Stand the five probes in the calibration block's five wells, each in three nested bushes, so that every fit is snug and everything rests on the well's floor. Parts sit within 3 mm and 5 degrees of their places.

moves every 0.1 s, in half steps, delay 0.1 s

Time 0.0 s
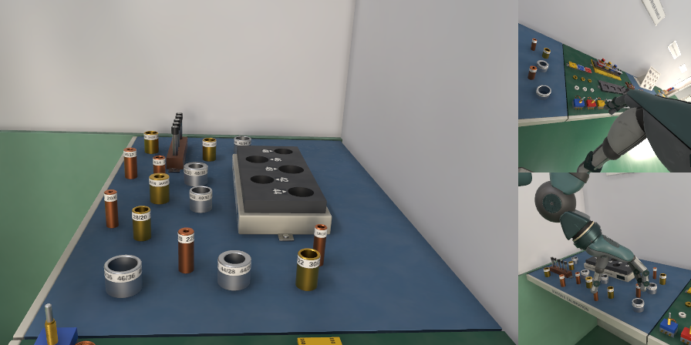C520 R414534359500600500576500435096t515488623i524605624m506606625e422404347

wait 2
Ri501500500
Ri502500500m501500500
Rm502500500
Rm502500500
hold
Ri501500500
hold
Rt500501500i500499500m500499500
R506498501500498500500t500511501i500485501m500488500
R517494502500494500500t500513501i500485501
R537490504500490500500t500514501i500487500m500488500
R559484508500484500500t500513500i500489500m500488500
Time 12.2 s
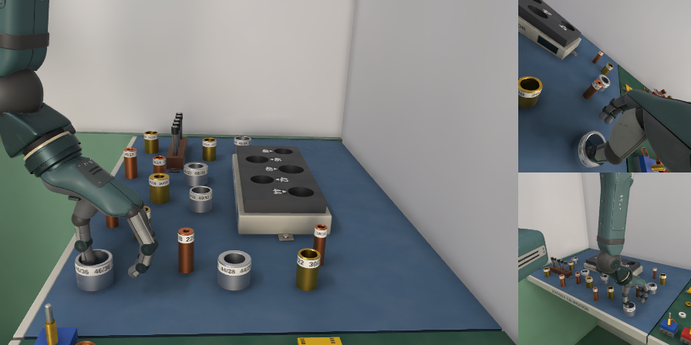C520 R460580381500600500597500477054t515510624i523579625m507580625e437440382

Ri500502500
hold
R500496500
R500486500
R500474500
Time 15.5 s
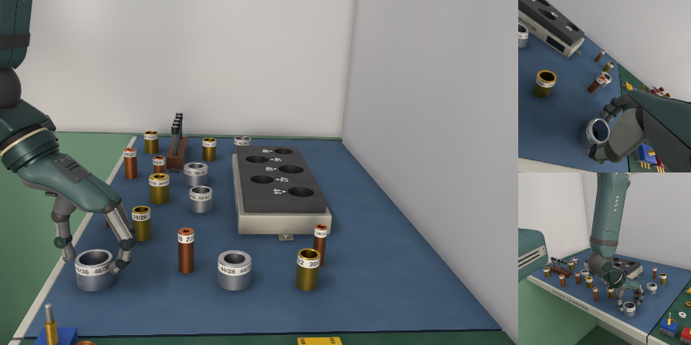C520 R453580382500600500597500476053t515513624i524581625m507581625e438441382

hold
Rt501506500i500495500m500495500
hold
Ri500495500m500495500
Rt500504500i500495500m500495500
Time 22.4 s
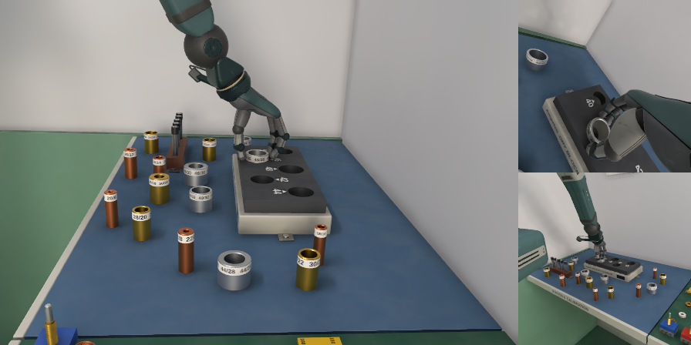C520 R504572474500600500590500543048t516514624i524578625m507578625e434447436

R481466501
R462462500500498500500m500503500
R436474502500494500500
R413496502499492502500
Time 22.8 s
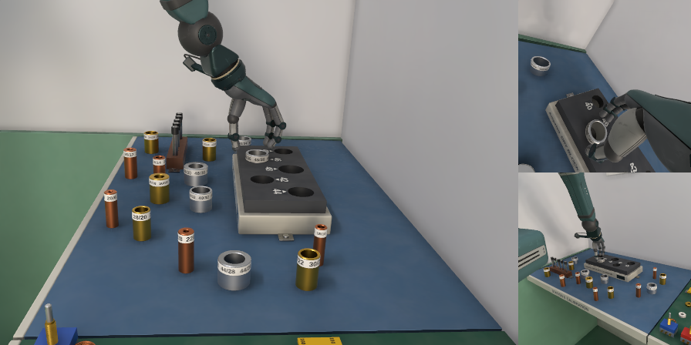C520 R499565474501600500590499544055t516512624i524582625m507582625e430438436

R407512501499492502500
R409518501500492500500
R424520503500492500500
R440520502499494502500
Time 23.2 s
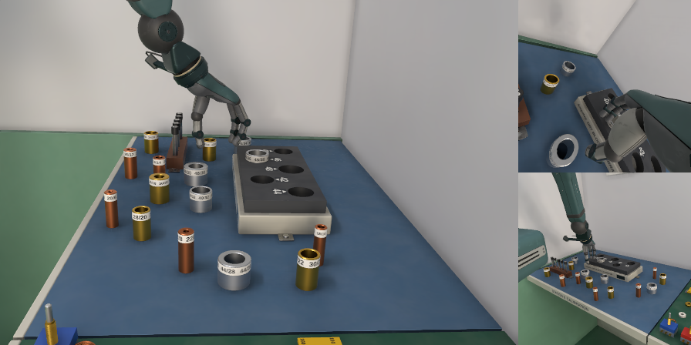C520 R480567474501600500587499550055t516512624i524582625m507582625e427434439

R463518501499496502500
R479516500
hold
R496502503
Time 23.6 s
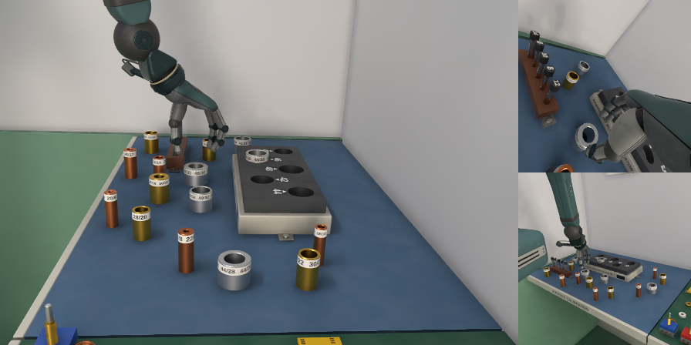C520 R473571474500600500586500552055t516512624i524582625m507582625e426435441

R499500502
hold
hold
hold
R502508501
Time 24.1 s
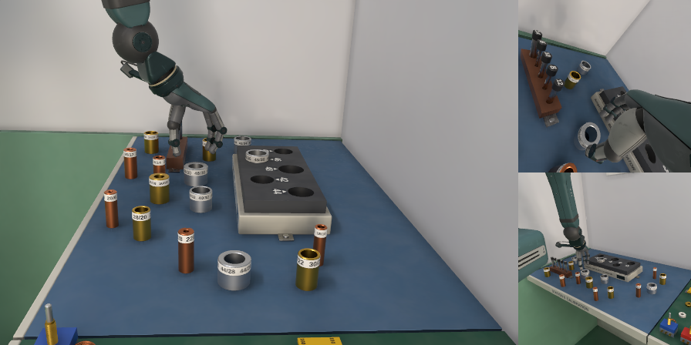C520 R473571474500600500586500552055t516512624i524582625m507582625e426435441

R502520501
R504534502
R504542502
R502536501
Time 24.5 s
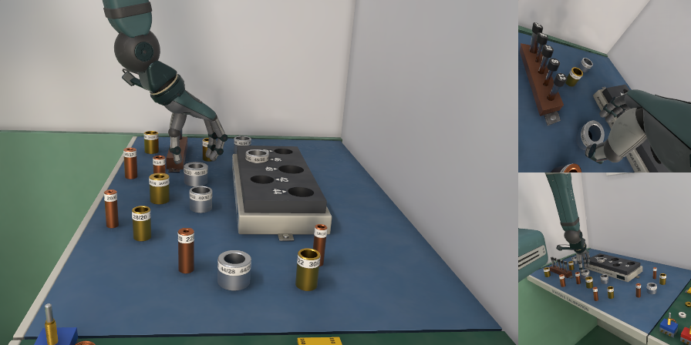C520 R474577474500600500586500552055t516512624i524582625m507582625e428440442

R500524500
hold
hold
R500500500
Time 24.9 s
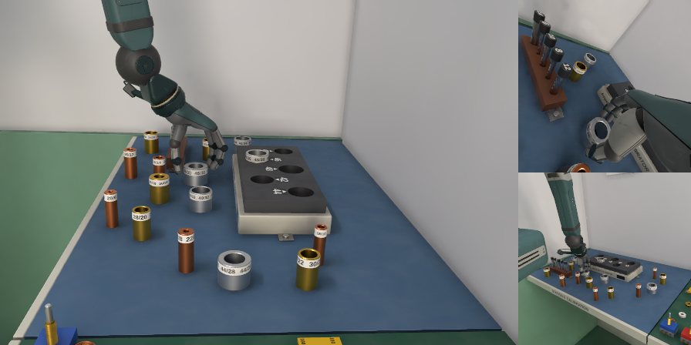C520 R474580474500600500586500552055t516512624i524582625m507582625e429443443

Rt500506500i500495500m500495500
hold
Ri500495500m500495500
Rt499504500i500495500m500495500
Rt499504500i500495500m500495500
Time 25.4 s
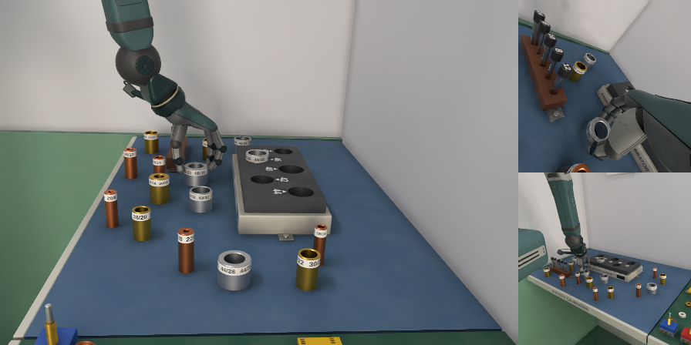C520 R474580474500600500586500552044t515517625i524576625m507576626e429443443

Rt500499500i500495500m500499500
Rt500503499i499499500m500499499
Rt501508499i499499500m500497499
Rt501510499
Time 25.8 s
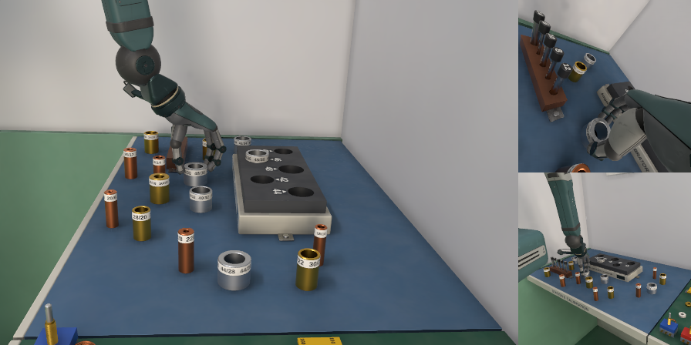C520 R474580474500600500586500552042t515517624i524574626m507575625e429443443

Ri500496499m500496499
Rm500495499
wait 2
R500488500
R501474498
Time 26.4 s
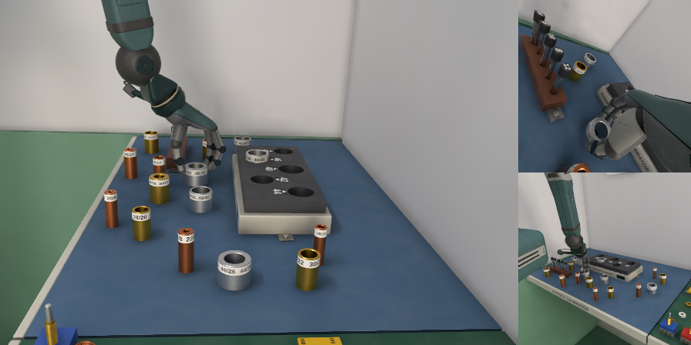C520 R474580474500600500586500552041t515518624i524574625m507575625e429443443

R505452498
R514436496500502500500
R532428492500504500500
R548432487500508500500
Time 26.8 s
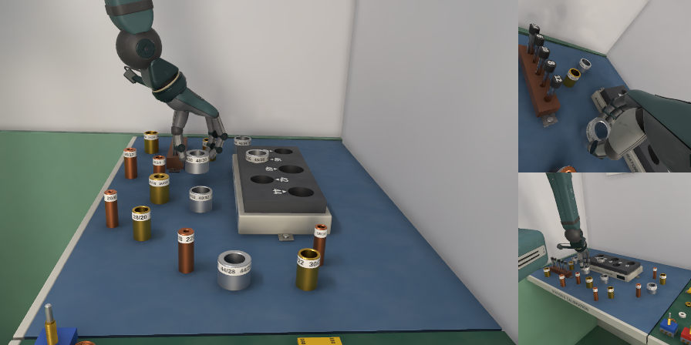C520 R476570474500600500586500551041t515518624i524574625m507575625e426433439

R569446480500510500500
R586462473500512500500
R602478470500514500500
R607488468500514500500
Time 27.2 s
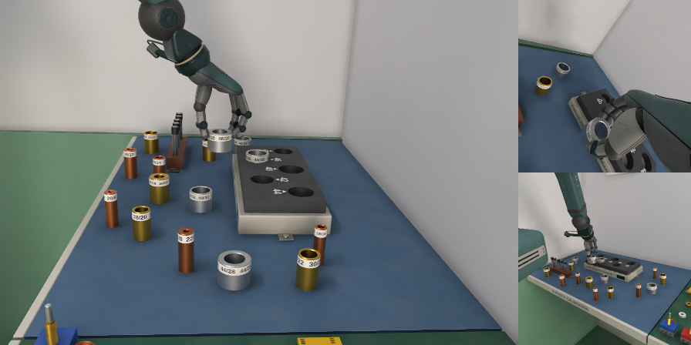C520 R491560470500600500590500544041t515518624i524574625m507575625e428431433

R605494468500512500500
R601496467501512498500
R587504472501510498500
R569512477501508498500
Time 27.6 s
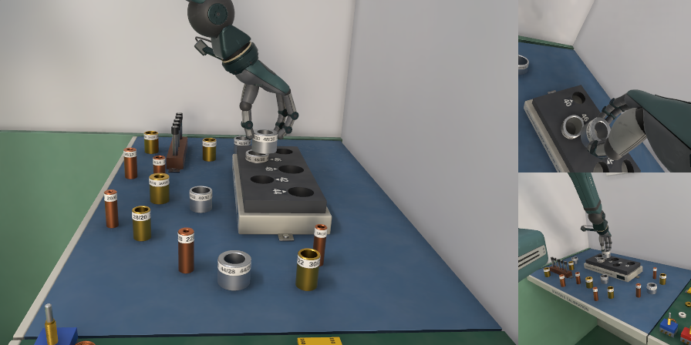C520 R512559464500600500593500536041t515518624i524574625m507575625e435440429

R541518486
R520518492
R506510497
hold
